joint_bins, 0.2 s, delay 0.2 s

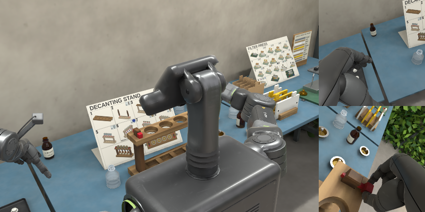R joints 80 49 -68 63 39 -105 94, 548 -527 236, -1 -2 -100, -2 -100 2, 5, tips 17 33 124, 17 60 125, 7 45 62, -10 43 56, -22 41 51. L joints 123 73 -108 120 90 -56 59, 438 230 348, 0 -42 -91, -100 -1 0, 96, tips 15 9 124, 21 -103 125, 4 -103 126, -13 -104 122, -27 -100 105. Torso joints 340. Base. Camera -397 347 910, 75 -48 -45, -56 -83 -4

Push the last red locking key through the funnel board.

129 124 128 121 127 130 126 0 128 128 128 128 128 128 128 128 128 128 128 128 128 128 128 128 128 128 128 128 128 128 255 128 128 128 128 128 128 128 128 128 128 128 128 128 128 128 128 128 128 128
